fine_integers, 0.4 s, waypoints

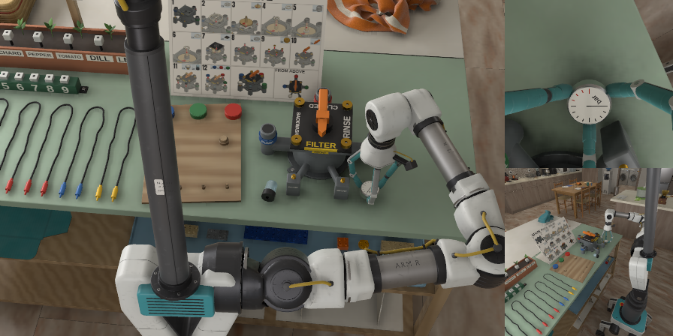R 448 -415 33, 0 0 -100, -44 90 0, 40, tips 0 -26 199, 23 14 199, -23 14 199. Base. Camera -455 -190 1411, 57 4 -82, 4 -100 -2
44838,-41497,3327,-7076,30566,-14,4046,0,-2637,19868,2329,1360,19914,-2274,1370,19938,0,0,0

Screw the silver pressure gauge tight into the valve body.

44919,-40221,10952,-11512,29147,-72,2639,0,-1318,19543,735,450,19443,-537,326,19390,3,-8,0
